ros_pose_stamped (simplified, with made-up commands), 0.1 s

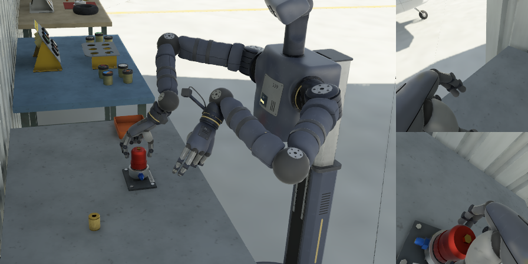R 541 -160 105, 1 1 -100, 95 -32 0, 63, tips 15 8 125, 24 86 126, 6 86 125, -10 40 66, -22 39 60. L 517 192 239, 40 -22 -89, -49 -87 0, 64, tips 15 -7 125, 24 -87 126, 6 -86 125, -10 -40 66, -21 -39 60. Base. Camera 1007 1441 962, -36 -83 -42, -92 38 4
right_pose: {position: {x: 0.5410, y: -0.1605, z: 0.1047}, orientation: {x: -0.812, y: -0.583, z: -0.006, w: 0.003}}
right_gripper: {position: 0.0627}
right_thumb: {thumb_x: 0.0155, thumb_y: 0.0080, thumb_z: 0.1245}
right_index: {index_x: 0.0238, index_y: 0.0857, index_z: 0.1256}
right_middle: {middle_x: 0.0064, middle_y: 0.0858, middle_z: 0.1251}
right_ring: {ring_x: -0.0103, ring_y: 0.0398, ring_z: 0.0661}
right_little: {little_x: -0.0218, little_y: 0.0388, little_z: 0.0596}
left_pose: {position: {x: 0.5174, y: 0.1920, z: 0.2393}, orientation: {x: 0.941, y: -0.246, z: 0.225, w: 0.057}}
left_gripper: {position: 0.0644}
left_thumb: {thumb_x: 0.0149, thumb_y: -0.0071, thumb_z: 0.1245}
left_index: {index_x: 0.0236, index_y: -0.0867, index_z: 0.1255}
left_middle: {middle_x: 0.0061, middle_y: -0.0864, middle_z: 0.1251}
left_ring: {ring_x: -0.0096, ring_y: -0.0400, ring_z: 0.0658}
left_little: {little_x: -0.0211, little_y: -0.0391, little_z: 0.0597}
base: {forward: 0.0000, left: 0.0000, turn_left: 0.000}

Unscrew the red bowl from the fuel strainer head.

right_pose: {position: {x: 0.5406, y: -0.1597, z: 0.1046}, orientation: {x: -0.926, y: -0.378, z: -0.002, w: 0.002}}
right_thumb: {thumb_x: 0.0154, thumb_y: 0.0075, thumb_z: 0.1246}
right_index: {index_x: 0.0238, index_y: 0.0856, index_z: 0.1256}
right_ring: {ring_x: -0.0103, ring_y: 0.0397, ring_z: 0.0661}
right_little: {little_x: -0.0215, little_y: 0.0388, little_z: 0.0596}
left_pose: {position: {x: 0.5177, y: 0.1923, z: 0.2391}, orientation: {x: 0.941, y: -0.246, z: 0.225, w: 0.058}}
left_gripper: {position: 0.0645}
left_thumb: {thumb_x: 0.0152, thumb_y: -0.0075, thumb_z: 0.1243}
left_index: {index_x: 0.0236, index_y: -0.0869, index_z: 0.1255}
left_middle: {middle_x: 0.0060, middle_y: -0.0868, middle_z: 0.1257}
left_ring: {ring_x: -0.0097, ring_y: -0.0400, ring_z: 0.0655}
left_little: {little_x: -0.0209, little_y: -0.0391, little_z: 0.0598}
